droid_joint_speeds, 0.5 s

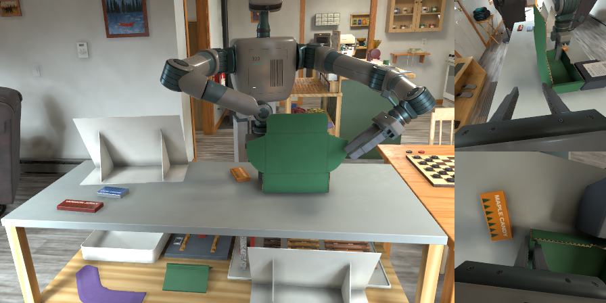R joints 91 31 -116 114 -101 66 -81, 517 -134 843, 0 0 -100, 24 97 0, 9. L joints 80 22 -80 42 129 -84 91, 759 102 998, -18 -74 -64, -97 24 0, 64. Torso joints 740. Base. Camera 1819 -483 1401, -94 15 -32, 17 98 -4

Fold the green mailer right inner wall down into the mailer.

[-0.01, 0.00, 0.00, -0.01, 0.00, 0.00, -0.01, 0.77, 0.00, 0.00, 0.00, 0.00, 0.00, 0.00, 0.00, 0.50, 0.000, 0.000, 0.000, 0.000]
